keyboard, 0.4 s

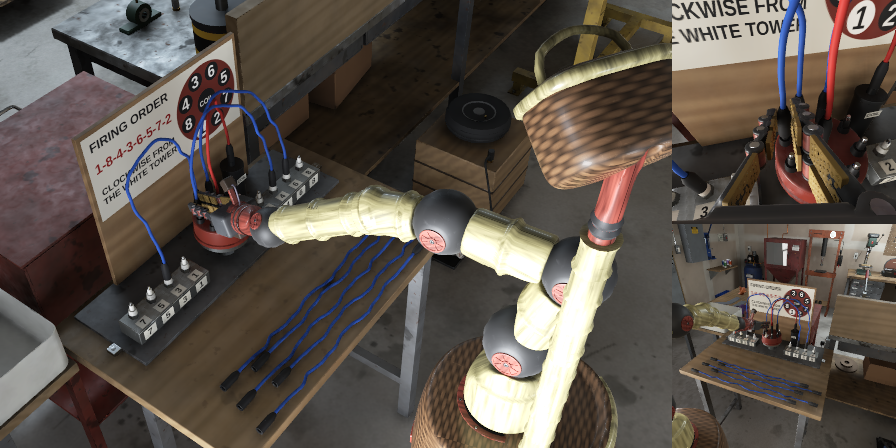R -311 1256 1336, -63 40 66, 72 0 69, 16. Base. Camera 1440, 0 70 71, 100 0 0

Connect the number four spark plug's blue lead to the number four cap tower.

> d4 f28 s4 k2 l2 x16
